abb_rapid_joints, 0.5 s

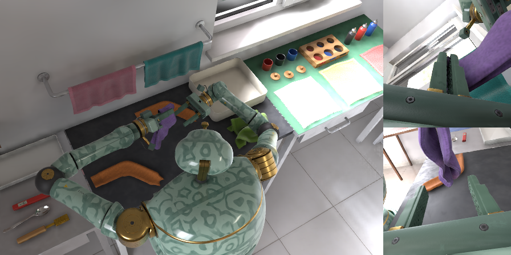R joints 50 44 -34 90 159 -93 -48, 495 -150 154, -16 97 -18, 99 17 0, 58. L joints 106 39 -96 122 147 4 162, 455 -73 299, 17 -98 -6, 74 16 -65, 4. Torso joints 244. Base. Camera -289 329 1451, 46 -32 -83, -49 -87 6
T_ROB_R: MoveAbsJ [50.0,44.2,-34.2,89.9,159.2,-93.3,-47.8], vmax, fine, tool0;
T_ROB_R: g_MoveTo 57.9;
T_ROB_L: MoveAbsJ [106.0,38.6,-96.4,121.7,147.2,3.5,162.4], vmax, fine, tool0;
T_ROB_L: g_MoveTo 3.9;
Set_torso [243.5];
Set_base [0.0,0.0,0.0];

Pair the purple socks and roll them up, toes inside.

T_ROB_R: MoveAbsJ [50.0,44.2,-34.2,90.0,159.2,-93.2,-47.8], vmax, fine, tool0;
T_ROB_L: MoveAbsJ [107.1,38.6,-96.3,121.7,147.9,3.4,162.9], vmax, fine, tool0;
T_ROB_L: g_MoveTo 0.4;
Set_base [0.0,0.1,0.0];
